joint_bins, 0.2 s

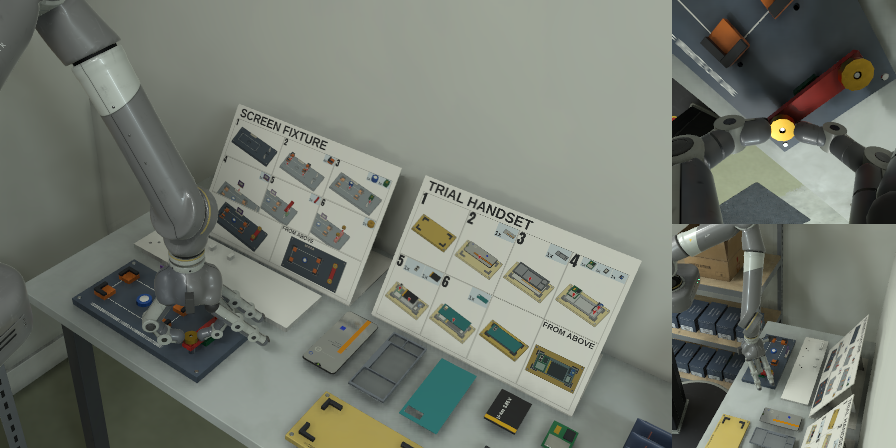R joints -13 60 -37 125 78 37 -45, 425 -159 49, 0 0 -100, 50 -86 0, 21, tips 0 -24 158, 30 124 158, 0 20 160, -30 124 158. Torso joints 906. Base. Camera -378 -623 964, 79 21 -58, 31 -95 8

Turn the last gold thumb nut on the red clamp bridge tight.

122 131 122 129 130 135 185 5 128 133 125 128 125 130 128 121 124 128 123 132 128 128 128 128
